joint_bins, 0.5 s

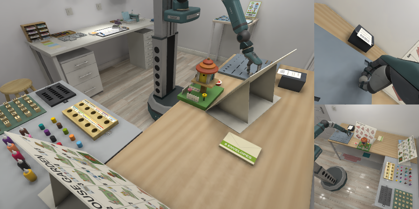R joints 17 72 70 1 0, 732 -184 838, 0 0 -100, 96 -28 0, 15, tips 16 31 124, 23 62 125, 6 61 126. Torso joints 748. Base. Camera 877 -1315 1357, -50 60 -62, 78 63 -2

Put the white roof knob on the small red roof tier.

128 117 135 132 128 0 128 129 127 128 128 128 128 128 128 128 128 128 128
